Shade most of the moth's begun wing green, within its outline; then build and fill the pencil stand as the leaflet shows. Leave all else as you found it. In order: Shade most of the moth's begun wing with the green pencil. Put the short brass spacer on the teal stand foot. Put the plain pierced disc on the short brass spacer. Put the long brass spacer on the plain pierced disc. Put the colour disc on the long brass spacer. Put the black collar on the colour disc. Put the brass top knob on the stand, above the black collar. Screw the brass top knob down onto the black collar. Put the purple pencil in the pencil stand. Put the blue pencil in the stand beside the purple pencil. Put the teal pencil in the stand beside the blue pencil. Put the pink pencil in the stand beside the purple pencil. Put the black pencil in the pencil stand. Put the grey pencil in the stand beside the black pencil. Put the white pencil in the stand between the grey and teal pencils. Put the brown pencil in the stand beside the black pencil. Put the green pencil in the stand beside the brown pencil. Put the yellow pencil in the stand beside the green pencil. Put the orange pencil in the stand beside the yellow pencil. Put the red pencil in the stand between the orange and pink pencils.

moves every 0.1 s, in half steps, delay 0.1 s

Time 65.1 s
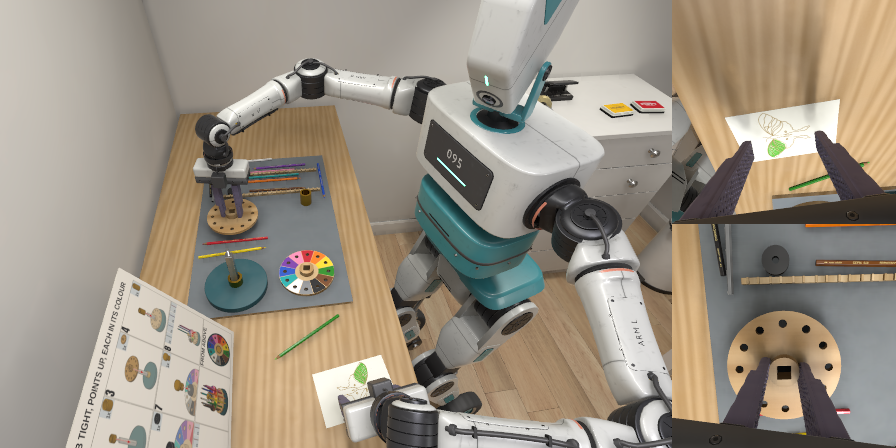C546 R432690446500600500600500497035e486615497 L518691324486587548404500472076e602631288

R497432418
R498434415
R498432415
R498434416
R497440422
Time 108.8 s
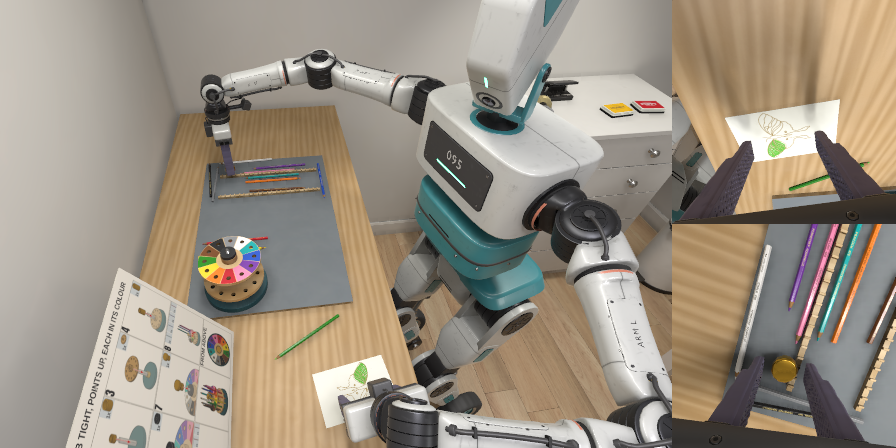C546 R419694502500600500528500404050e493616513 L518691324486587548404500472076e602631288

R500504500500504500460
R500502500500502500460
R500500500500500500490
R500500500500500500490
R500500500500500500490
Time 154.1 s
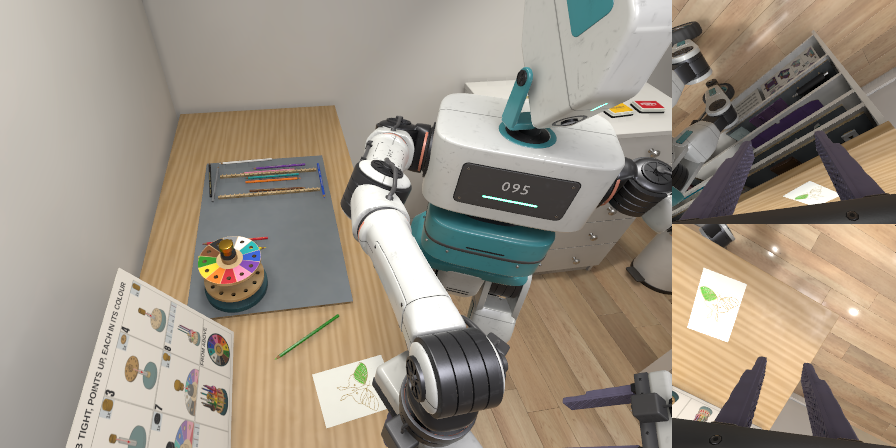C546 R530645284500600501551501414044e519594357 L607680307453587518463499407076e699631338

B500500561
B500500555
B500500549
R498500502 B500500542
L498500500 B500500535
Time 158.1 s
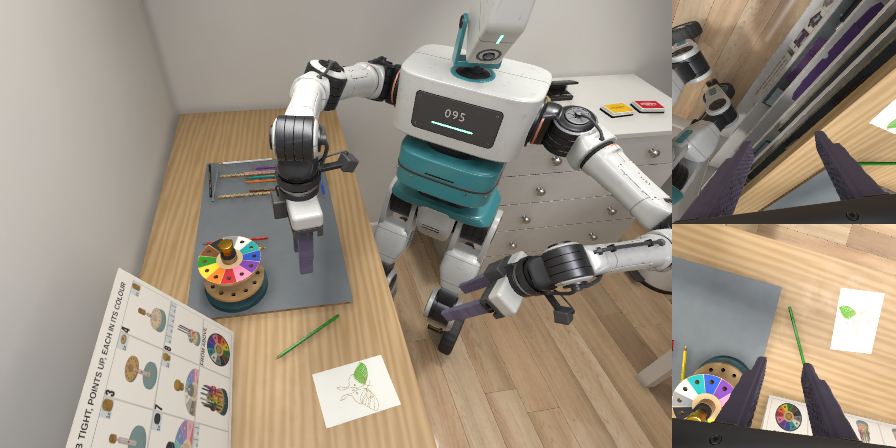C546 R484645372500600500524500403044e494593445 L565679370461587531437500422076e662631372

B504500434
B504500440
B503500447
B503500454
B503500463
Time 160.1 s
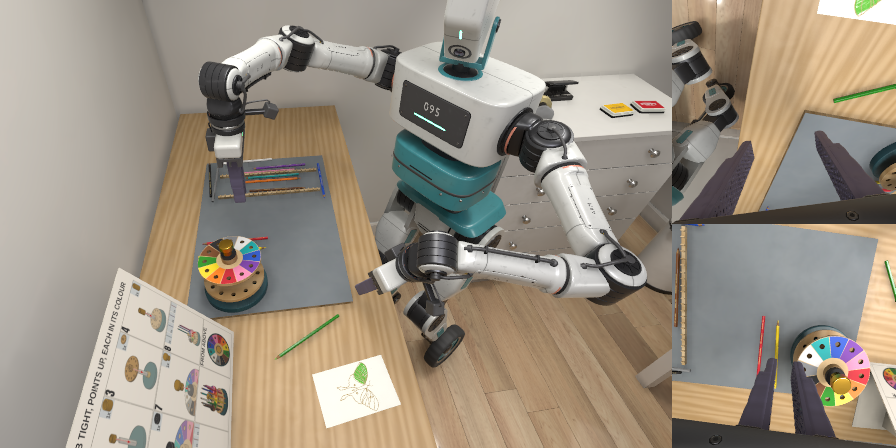C546 R449648418498600499515499401019e476593489 L526679383473587542415500447076e618631352

R492516535500462502500
R494518536500464502500
R494518537500464502500
R492518537500464502500
R492518535498464502500
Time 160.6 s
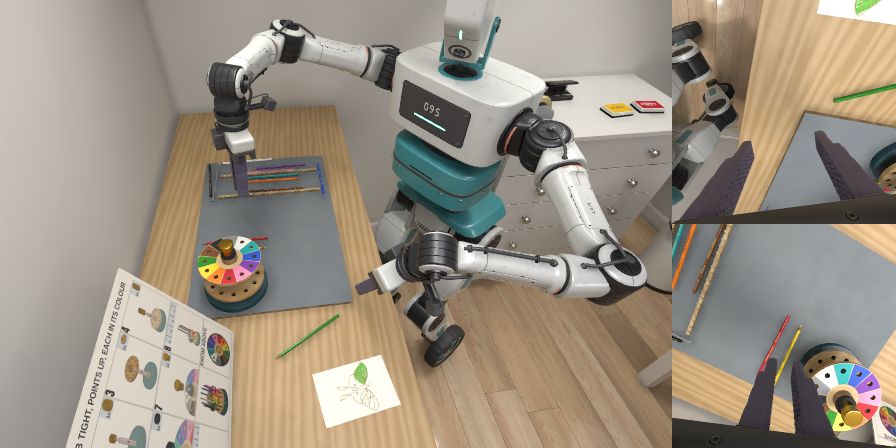C546 R447653428495600497549500413019e470594503 L526679383473587542415500447076e618631352

R492518535498464502500
R494518537498462502500
R494518537498462502500
R494518537498464502500
R494518536498464502500
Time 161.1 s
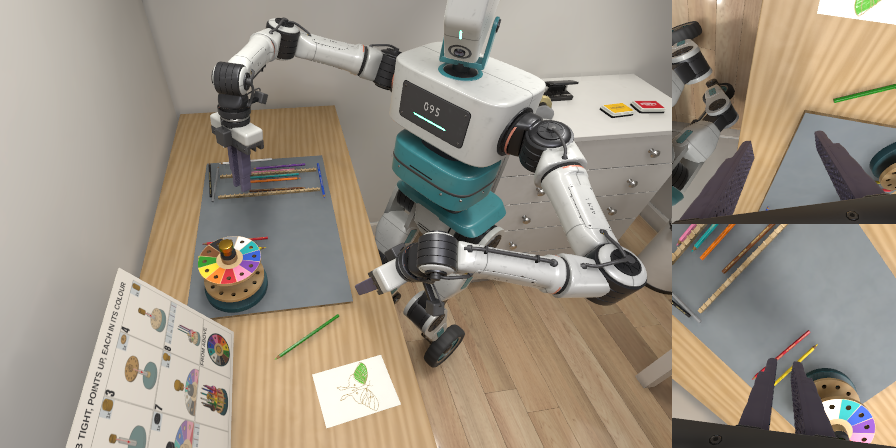C546 R445658438495600493577499436019e466598516 L526679383473587542415500447076e618631352

R494518536498464502500
R494518536498464502500
R494518536498464500500
R494518536498462500500
R494518536496462501500
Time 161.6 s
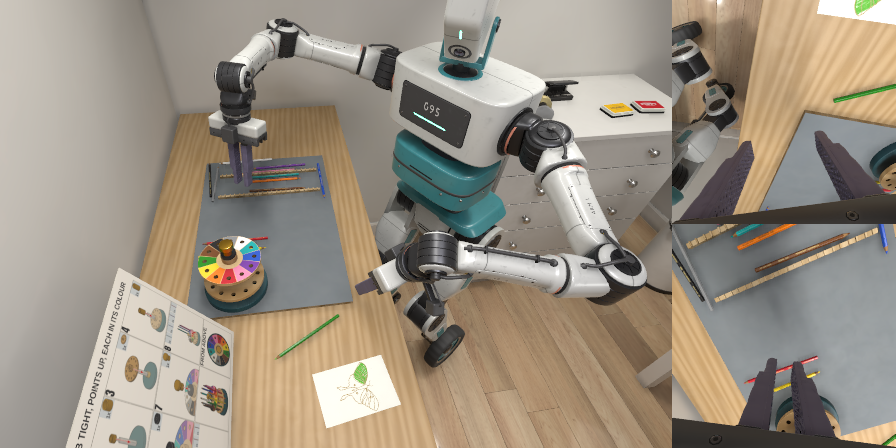C546 R444663448496599488594499466019e465602529 L526679383473587542415500447076e618631352

R494518537496464501500e503510541
R494518537498464500500
R494516536498464500500
R496518536498464500500
R496518538496462499500
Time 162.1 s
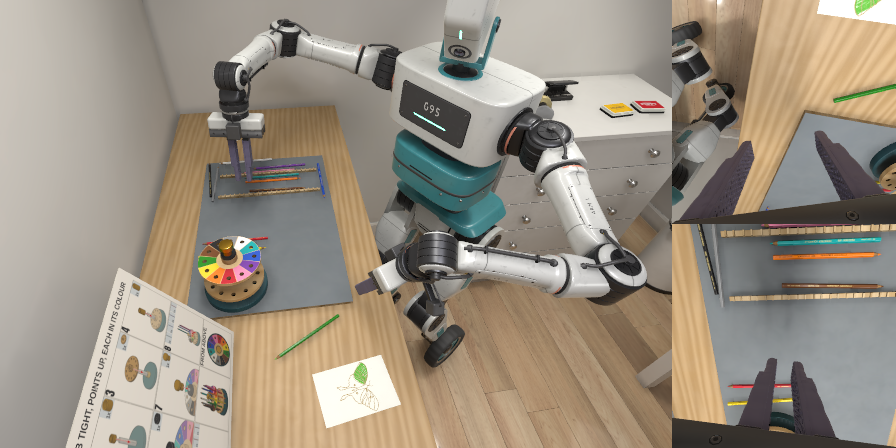C546 R442668457500599485600500497019e466606540 L526679383473587542415500447076e618631352

R496518538496462499500
R496518538498464498500
R496518536498464498500
R494518536498462500500
R494518537498462500500
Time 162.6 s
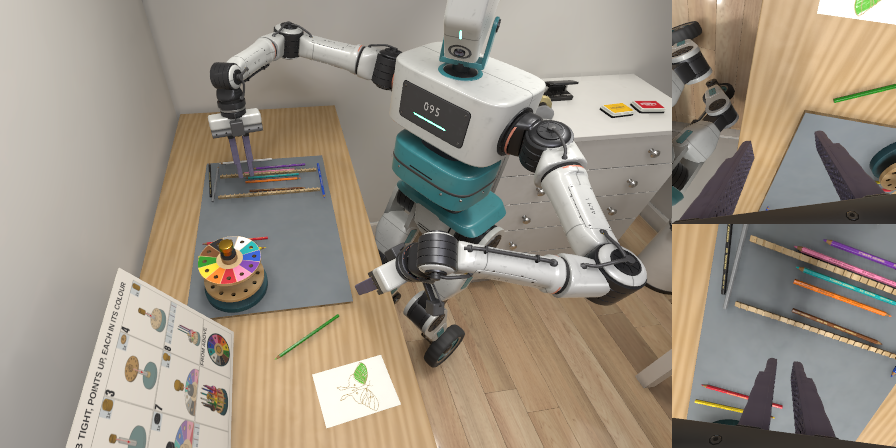C546 R441672468507598483595499532019e468611548 L526679383473587542415500447076e618631352

R496518538496464497500
R496518538496464497500
R495518540498464498500
R495518540498462498500
R496518538498462498500
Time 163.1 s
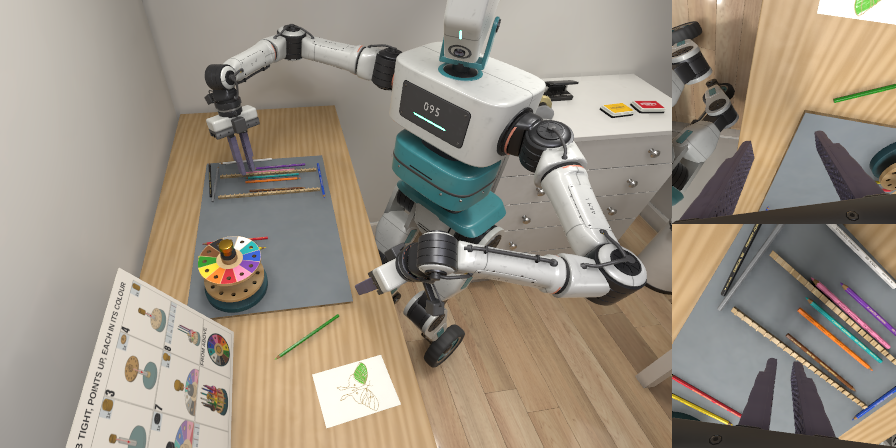C546 R439678479515598484575499566019e469614554 L526679383473587542415500447076e618631352

R496518538498464498500
R495518540498464498500
R495518542498462498500e503502507
R495516542500462498500e502496502
R493516539500464498500
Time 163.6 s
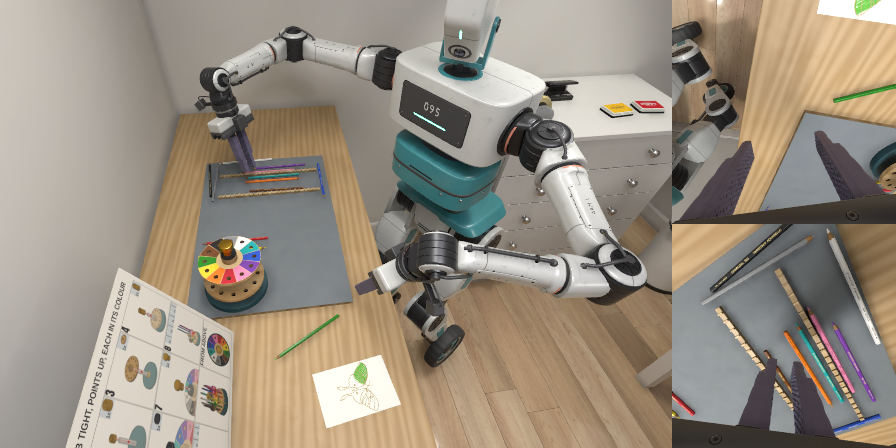C546 R438683490523597488547500588019e470616556 L526679383473587542415500447076e618631352

R495518540501464496500
R495518542501462496500
R495518542501462496500
R493518541501464496500
R493518541498464498500
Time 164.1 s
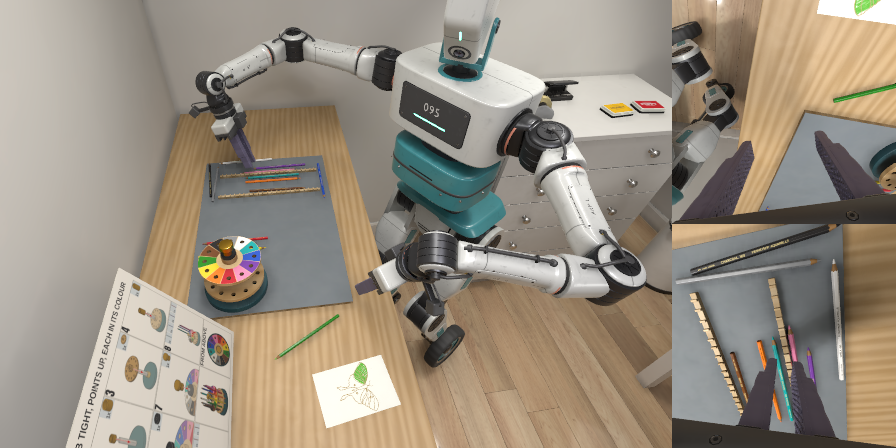C546 R437688501528596497514499599019e471617556 L526679383473587542415500447076e618631352

R496516538498466498500
R495514532500472498500
R496510522502480498500
R498506512500488500500
R499502506500496500500
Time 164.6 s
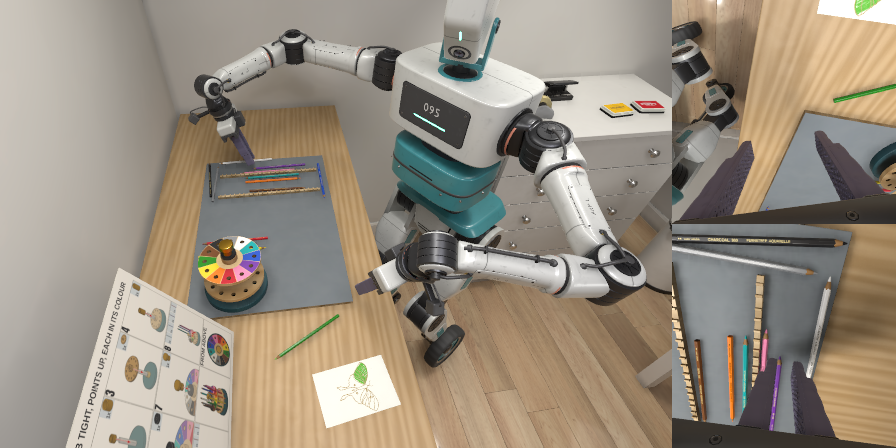C546 R435692510531595505486500599019e471618557 L526679383473587542415500447076e618631352

hold
hold
R501506496
R501514494
R501522492
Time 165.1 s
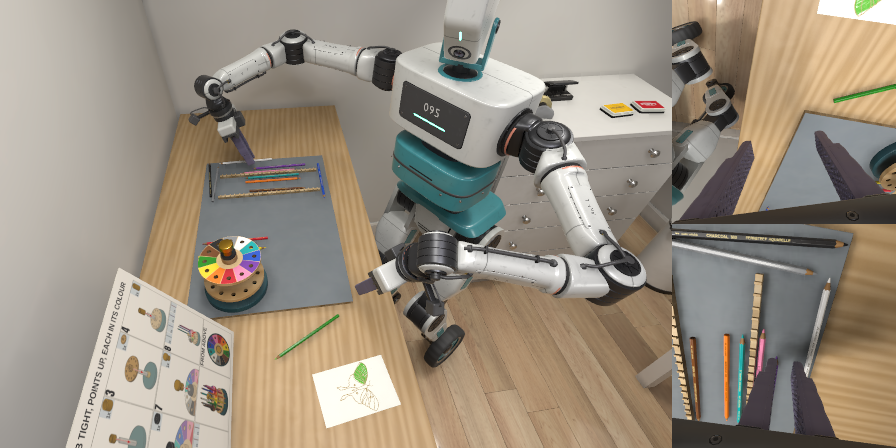C546 R435692511531595505484500599019e471619557 L526679383473587542415500447076e618631352

R501526492
R501522496
R500514500
R501506496
R502502490
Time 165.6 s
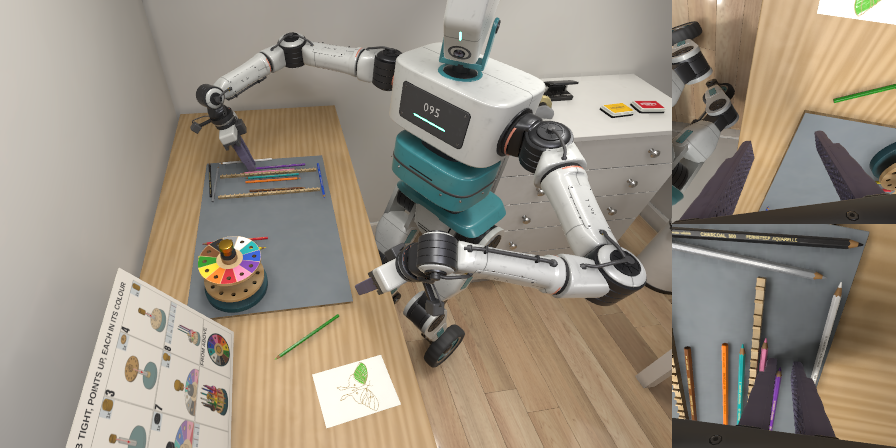C546 R436698510531595505484500599019e470620555 L526679383473587542415500447076e618631352

R502502486
R505498485
R506490491
R513482496
R528482503
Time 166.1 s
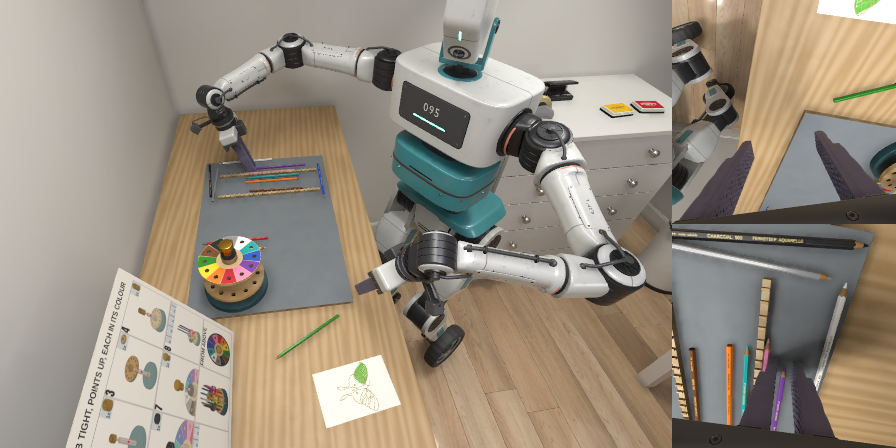C546 R436697508530595506484499599018e470620555 L526679383473587542415500447076e618632352

R540486505
R537492506
R527496509
R513498504
hold
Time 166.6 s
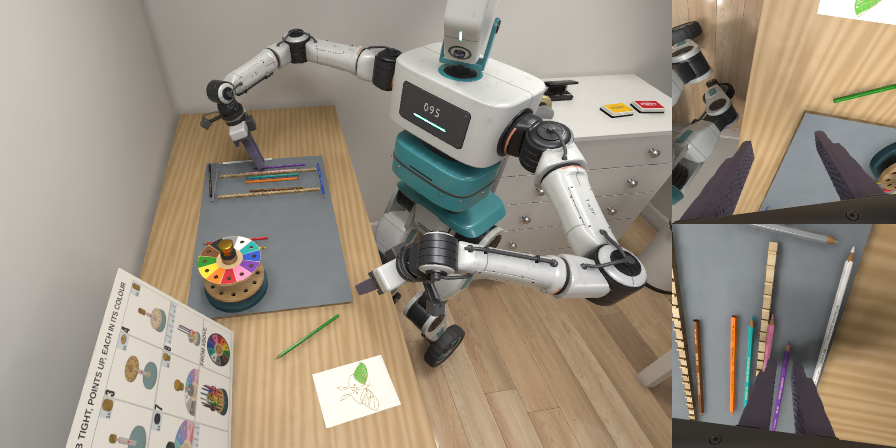C546 R444694510530595505484500599019e473619562 L526679383473587542415500447076e618631352

hold
hold
R500504502
R499508504
R499512506
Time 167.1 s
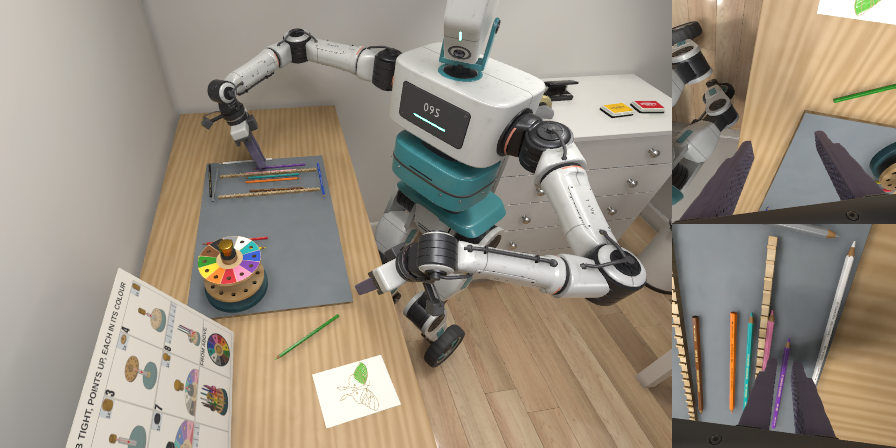C546 R444694510531595505484500599019e473619562 L526679383473587542415500447076e618631352

R497516506500500500481
R497516504
R500512500
hold
hold
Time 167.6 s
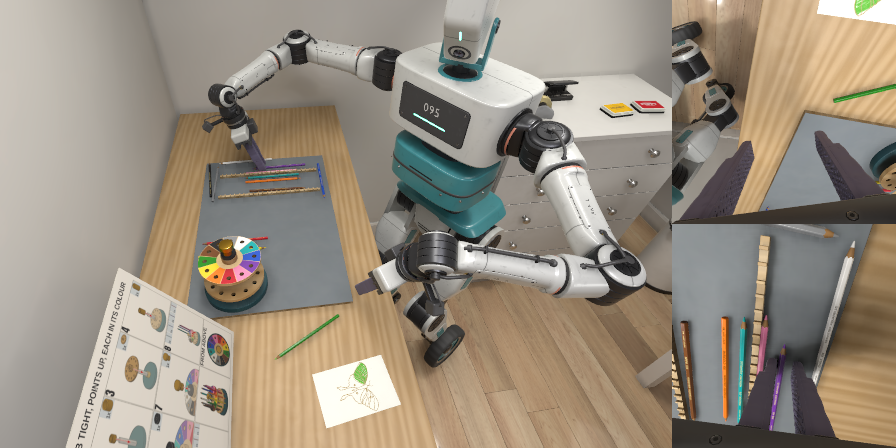C546 R444698511531595505484500599019e473620562 L526679383473587542415500447076e618631352

R500502500
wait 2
R500494500
R500484498
R500464488499496504500
R500448476496492510500e504480503
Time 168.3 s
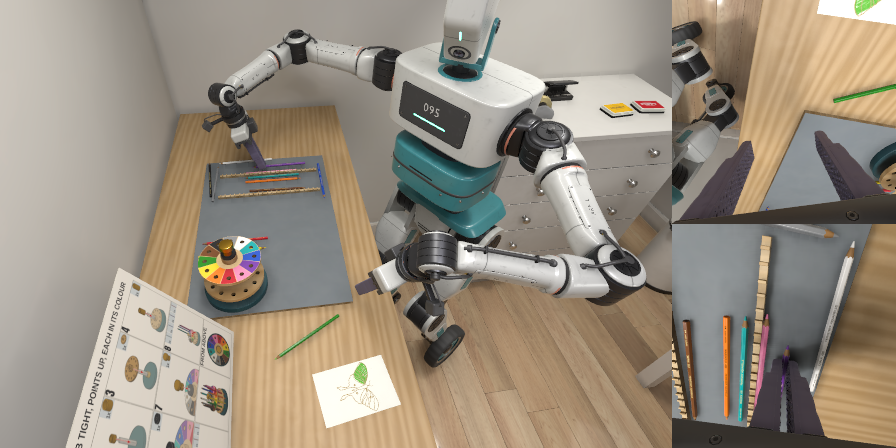C546 R444697511531595505484500599007e473620562 L526679383473587542415500447076e618632352

R503434458493488515500
R504428442492484521500
R502426429492478525500
R503426421491476527500
R503428419491478527500
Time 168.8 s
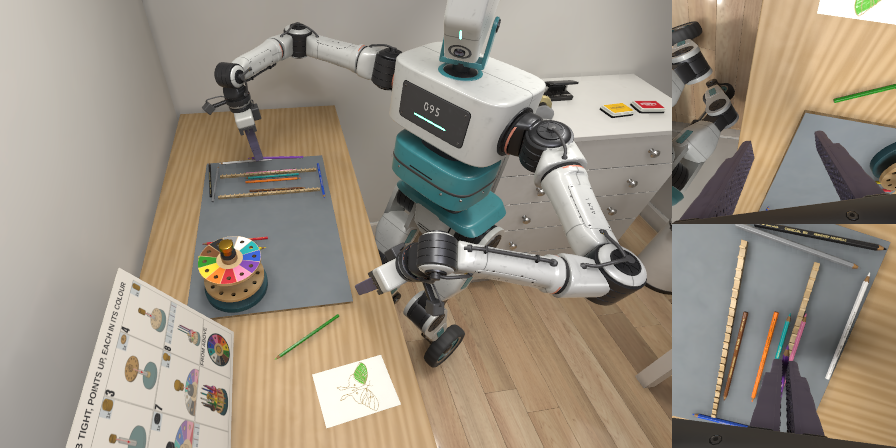C546 R444679498513599503470502595007e473615561 L526679383473587542415500447076e618631352

R503430419489478527500
R503436419486476526500
R504442417483478528500e494472477
R506450418484478526500
R506454416482476525500
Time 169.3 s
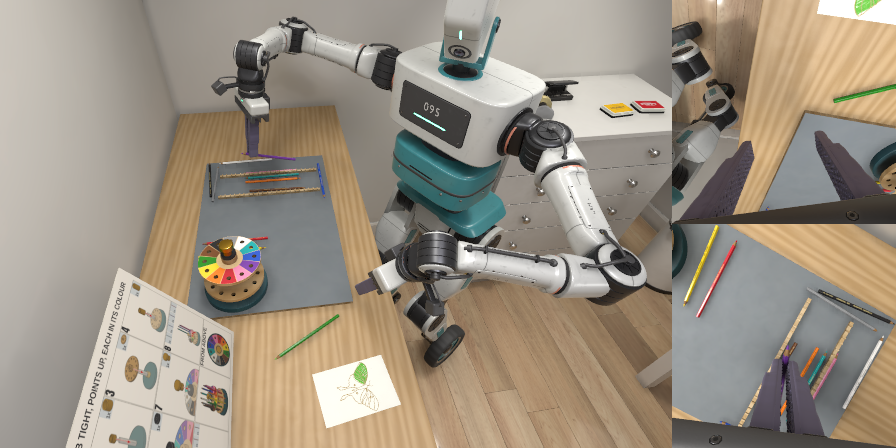C546 R445660475488599492450501587007e470608553 L526679383473587542415500447076e618631352

R506458416482476523500
R506456416482476523500
R506456416480476523500
R508460416478478523500
R510464416476478520500
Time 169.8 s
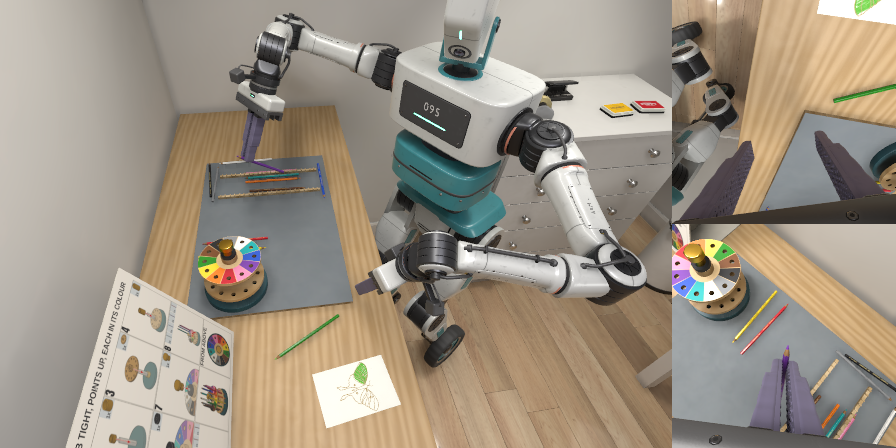C546 R447648452470591471432501573007e468604545 L526679383473587542415500447076e618631352

R510464415474476520500
R510464415474476520500
R510466415475476518500e495502481
R512468415475476516500e495504483
R512474417473478516500e495510483
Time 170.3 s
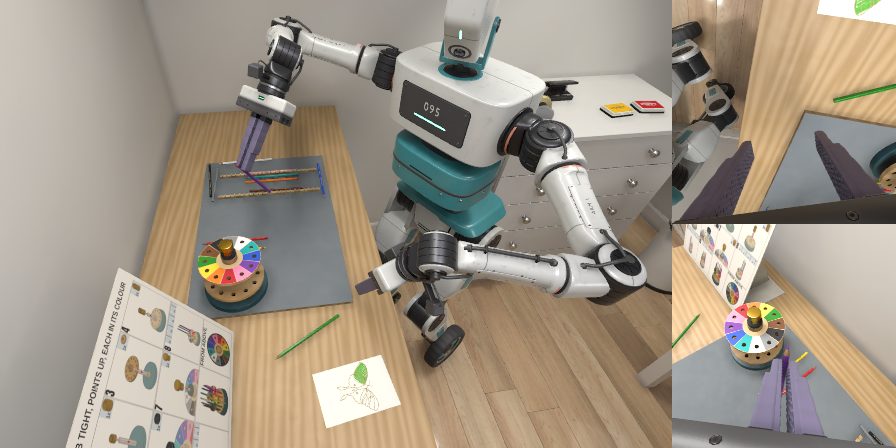C546 R450638429463575445417501556007e466604539 L526679383473587542415500447076e618631352

R512482417471478515500
R514488417471476514500
R514494417470476511500
R516498417470476509500
R515500421472478510500
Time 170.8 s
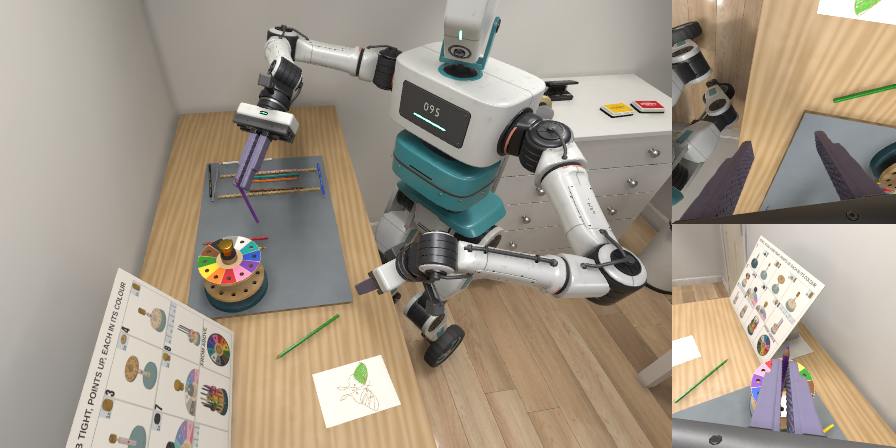C546 R453633408468555423408501538007e464609533 L526679383473587542415500447076e618631352

R514502429474480510500
R509508445479484507500
R506512463485490504500
R503512480491496503500
R501510492496498501500
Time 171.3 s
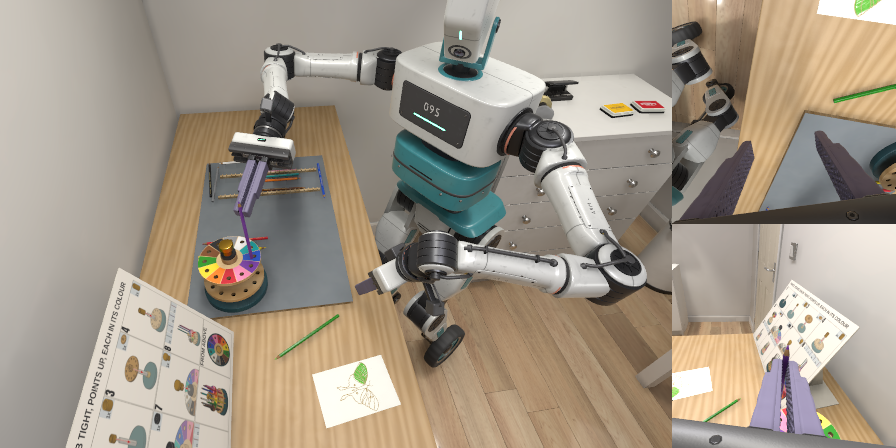C546 R457635388481533407402500520007e463618526 L526679383473587542415500447076e618631352

hold
hold
hold
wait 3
R498502500
R498506500
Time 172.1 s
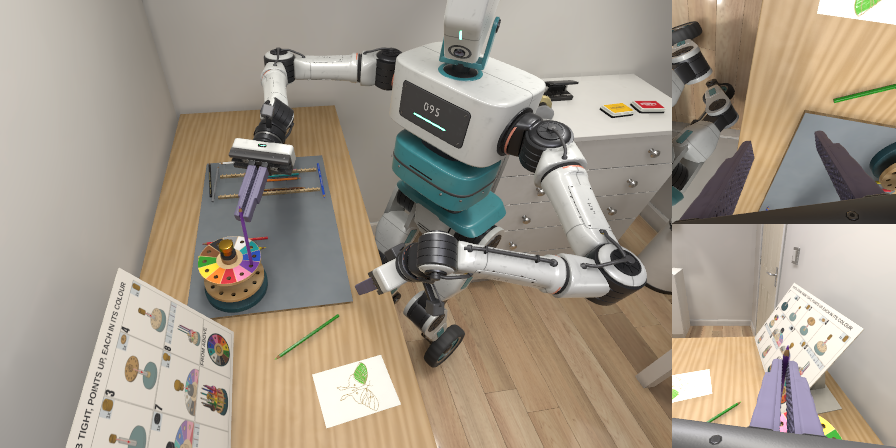C546 R457636387482531407402500519007e463620525 L526679383473587542415500447076e618631352

R498510500
R500510500
R500510500
R500508500
R500506500
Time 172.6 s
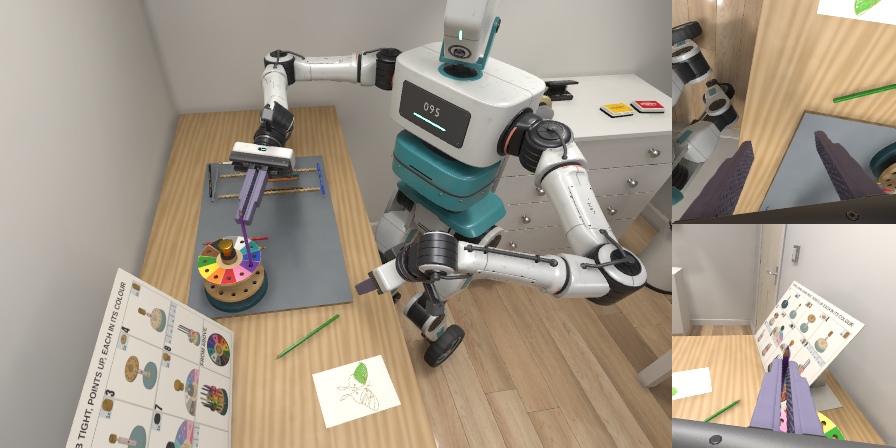C546 R457638387482531407402500519007e463622525 L526679383473587542415500447076e618631352

hold
hold
hold
R500510500
R500520500
R500532500
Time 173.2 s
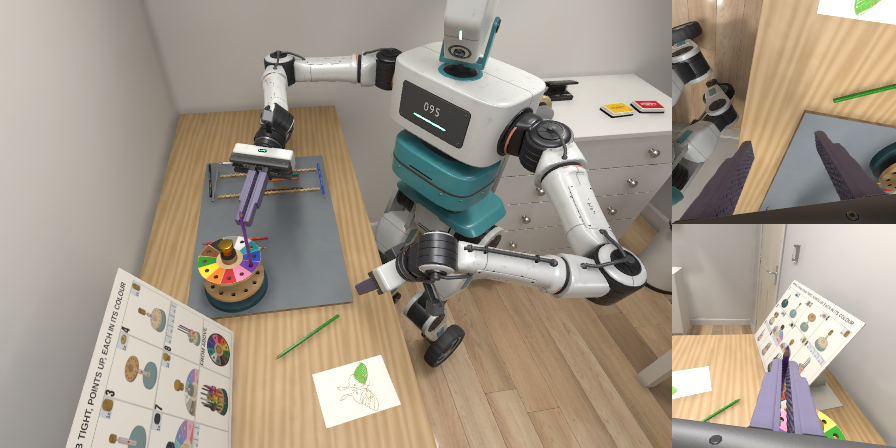C546 R457640387482531407402500519007e463623525 L526679383473587542415500447076e618631352

R500542500
R500548500
R500544498
R500534498
R502524500
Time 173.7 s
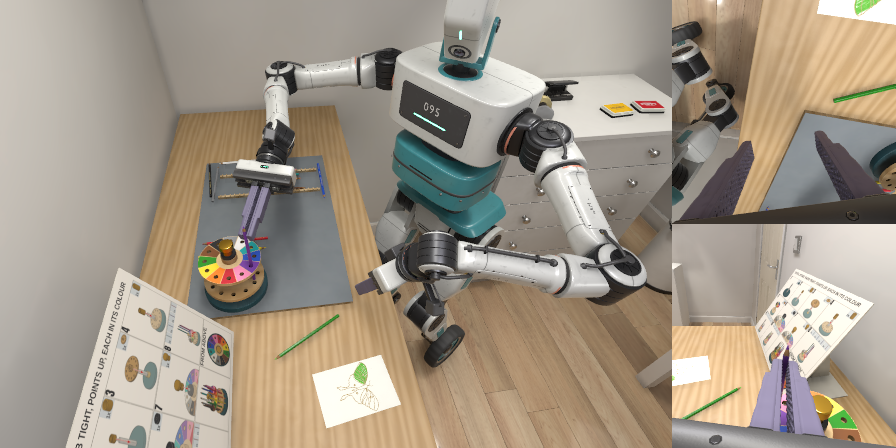C546 R457651387482531407402500519007e464630525 L526679383473587542415500447076e618631352

R502514500
R502508500
R500504500
hold
hold
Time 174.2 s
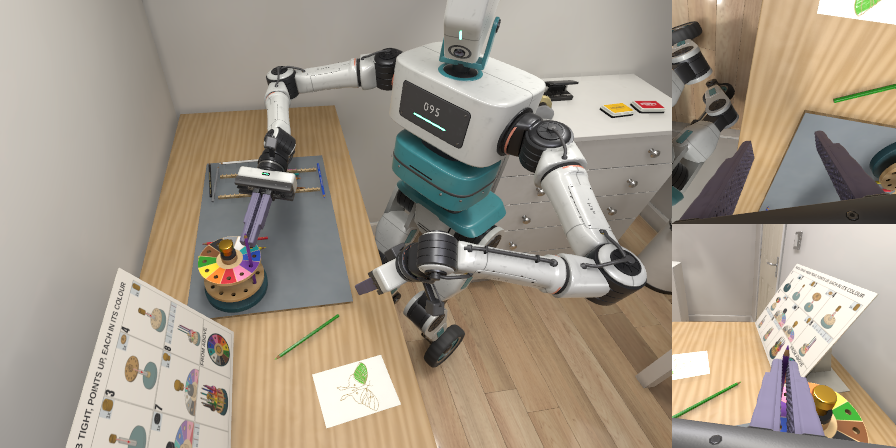C546 R457654387482531407402500519007e464633525 L526679383473587542415500447076e618631352

R500504500
R500512500
R500520500
R500524500
R500520500
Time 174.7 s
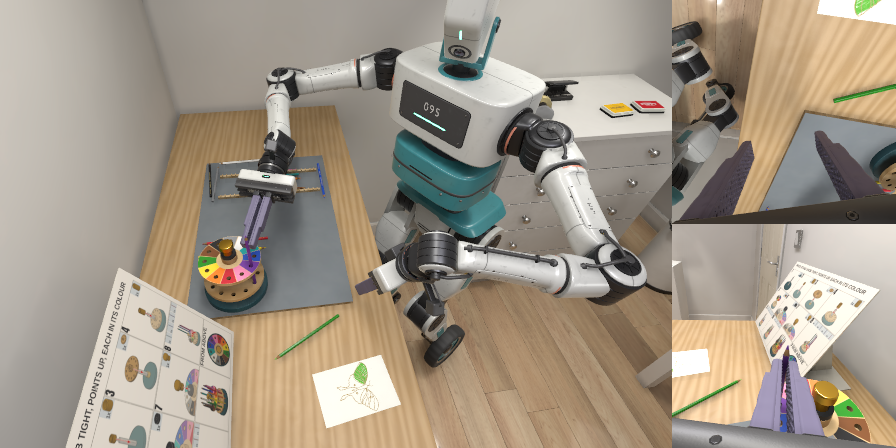C546 R457657387482531407402500519007e464634525 L526679383473587542415500447076e618631352

R500512500
R500506500
R500502500500500500510
R500502500500500500506
hold
hold
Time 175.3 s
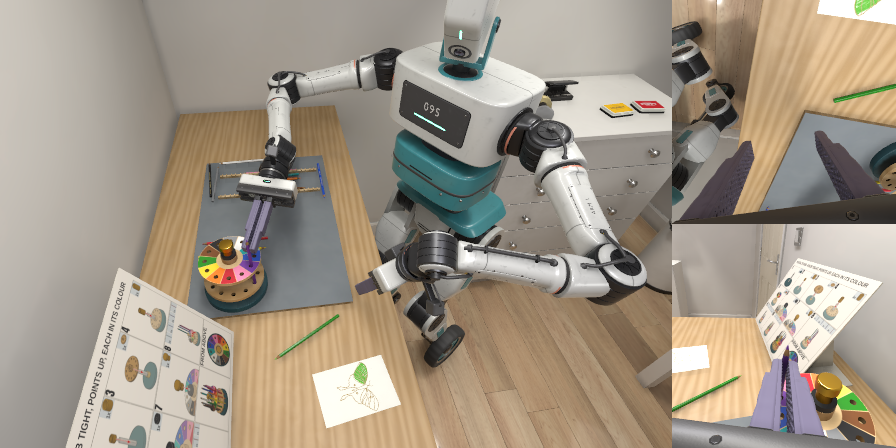C546 R457660387482531407402500519007e465637525 L526679383473587542415500447076e618631352

hold
R500500498
hold
hold
hold
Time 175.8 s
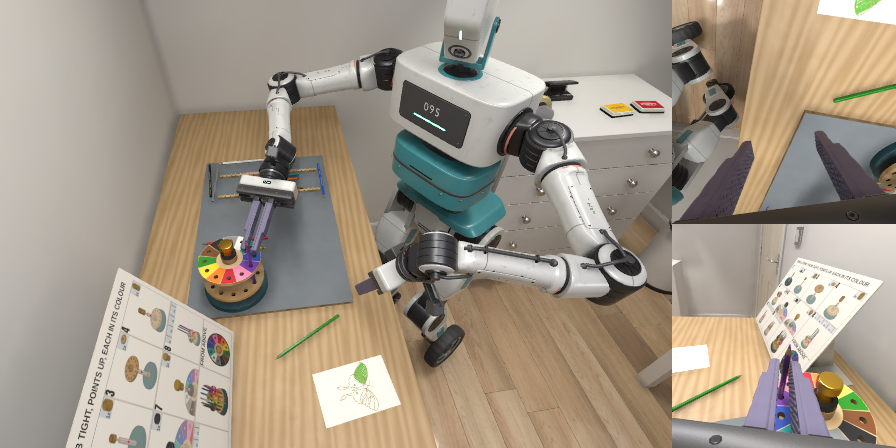C546 R457660387482531407402500519013e465637525 L526679383473587542415500447076e618631352

hold
R501498506 L496502510502502500460
R502494514 L492502523502502500460
R504482525 L486504546506504503460
R507470534502500500500 L479508565507508505500
R509460546506500499500e495450540 L472510585509512506462
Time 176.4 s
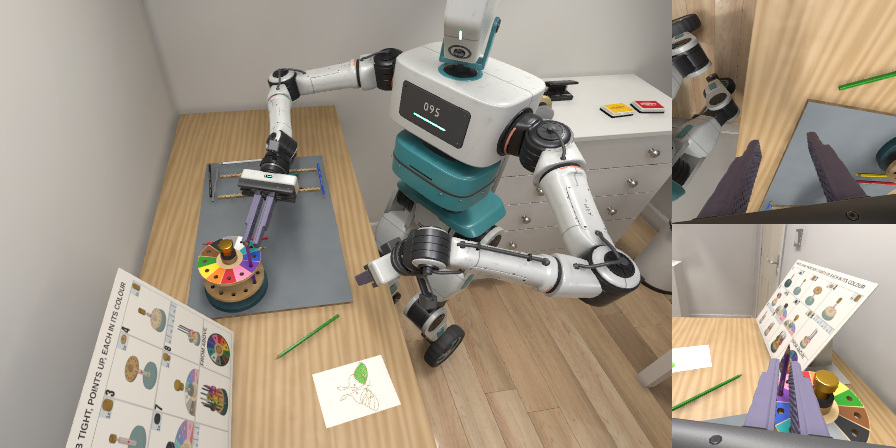C546 R458657391482531407402500519013e465636528 L524680390473585546414500450046e617632353

R511454557511500498500e497432544 L468510596511512506500
R513460567519500495500e500424547 L467512600513512506500
R518470574527500494500 L469512600513512506500e451526512
R519478580534500493500 L467510600513512506500e449522516
R520484586538498492500 L467508602513512506500
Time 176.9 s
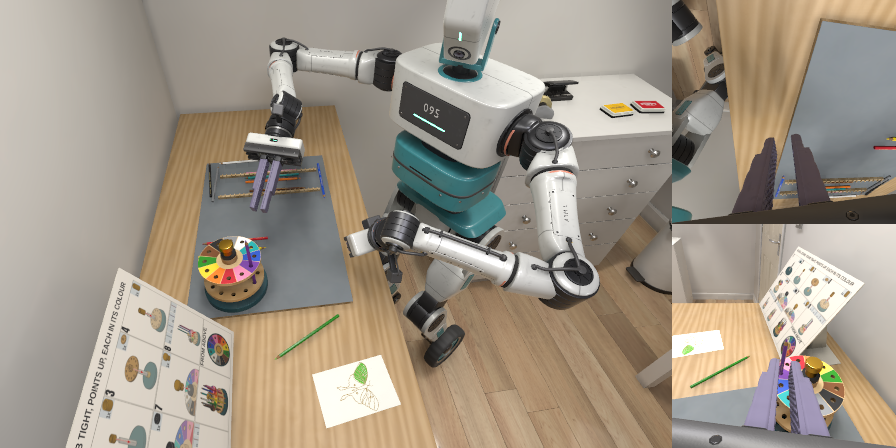C546 R461647408482546413402500520013e465619541 L515683416475578558408500460019e604639355

R522490589540498492500 L469512600513512504500
R524488589540498492500 L468512598512510504500
R521488591538500492500 L469512600511510506500
R521486591538500492500 L469510600513512506500
R521486591540500492500 L469510600513512504500
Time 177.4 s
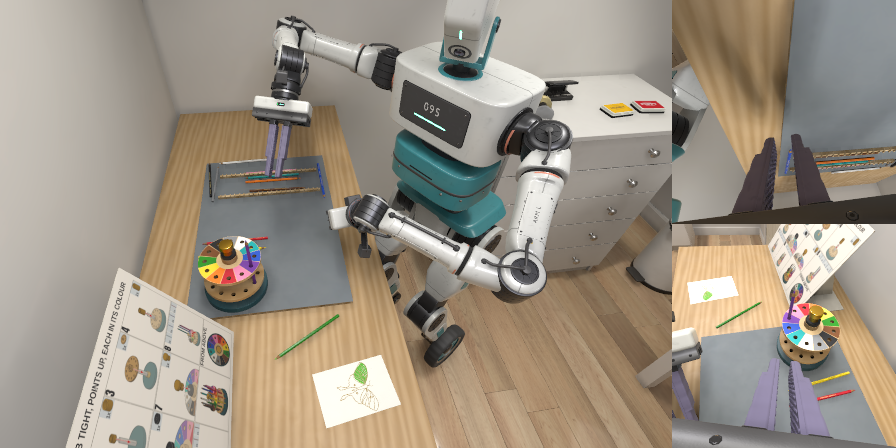C546 R467644433487574434402500520013e469608551 L506686444479570569404500471019e588647362

R522484589540498492500 L469510600513512504500e442524545
R519486580536498492500 L471510601513512504500
R515488569530500493500 L472510597514510502500
R510490548521500495500 L473508587512510502500
R507494530514500498500 L480506572510508504500
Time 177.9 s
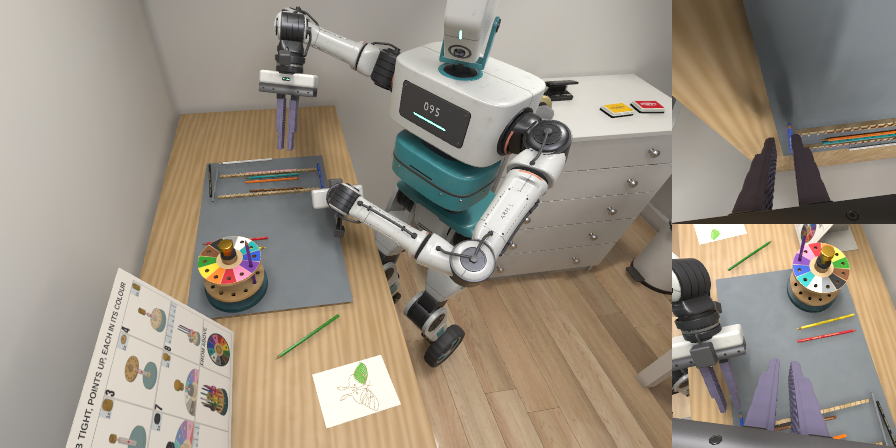C546 R472640455492591460402500519013e471602553 L498689472487560579402501482019e572655376

R504498515 L486504550506504503500
L491504529504502503500
L496502513
hold
L500500500500500500500
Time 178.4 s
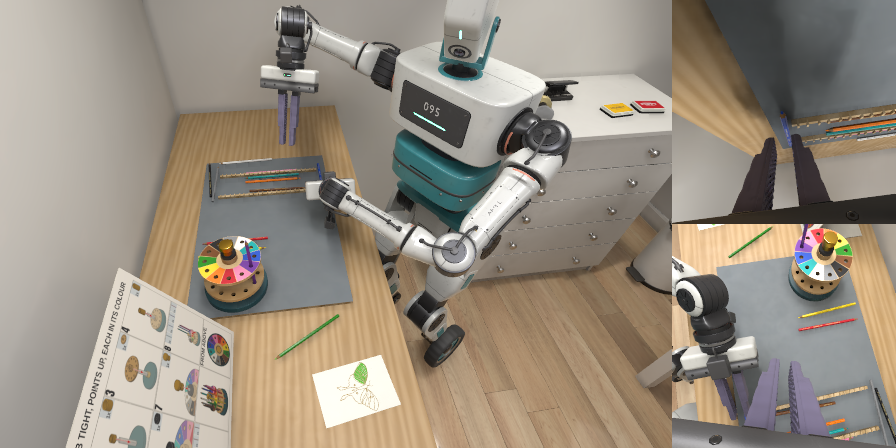C546 R473639457493593464402500519013e471601553 L495690482488556582401500486019e566658385

hold
hold
L498504500
L496510497
L496520497
L496526497500498500500
